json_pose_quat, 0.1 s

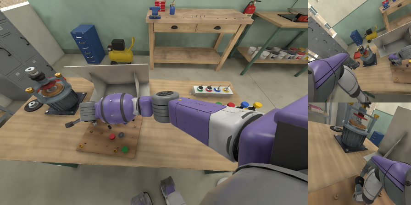R 533 170 41, -2 16 -99, 99 15 0, 14, tips 18 26 107, 17 67 108, 6 44 67, -10 42 60. L 339 383 429, 0 0 -100, -100 0 0, 96, tips 15 12 123, 21 -106 124, 4 -106 125, -12 -107 122. Base. Head -24 53. Camera 146 -30 567, 55 -25 -80, -41 -91 0
{"right": {"position": [0.533, 0.170, 0.041], "rotation": [0.063, -0.649, -0.756, -0.055], "gripper": 0.014, "thumb": [0.018, 0.026, 0.107], "index": [0.017, 0.067, 0.108], "middle": [0.006, 0.044, 0.067], "ring": [-0.010, 0.042, 0.060]}, "left": {"position": [0.339, 0.383, 0.429], "rotation": [0.000, 0.707, -0.707, 0.001], "gripper": 0.096, "thumb": [0.015, 0.012, 0.123], "index": [0.021, -0.106, 0.124], "middle": [0.004, -0.106, 0.125], "ring": [-0.012, -0.107, 0.122]}, "base": [0.000, 0.000, 0.000], "head": [-0.420, 0.926]}

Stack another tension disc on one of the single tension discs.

{"right": {"position": [0.533, 0.170, 0.042], "gripper": 0.011, "thumb": [0.017, 0.027, 0.106], "index": [0.018, 0.063, 0.107]}, "head": [-0.423, 0.926]}
